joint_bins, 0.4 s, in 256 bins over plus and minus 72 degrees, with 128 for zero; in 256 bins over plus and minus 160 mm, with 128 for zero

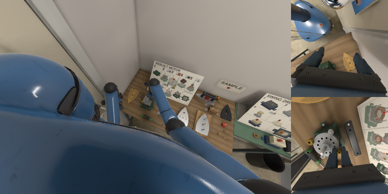R joints -42 30 59 0 -89 145, 474 139 102, 0 0 -100, 98 -22 0, 16. L joints 32 -14 125 0 -111 -70, 298 351 157, 1 0 -100, 61 79 0, 94. Torso joints 817. Base. Camera 88 26 903, 41 19 -89, 42 -91 0

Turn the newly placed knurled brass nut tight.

128 128 128 128 128 161 27 128 128 128 128 128 128 254 128 128 128 128
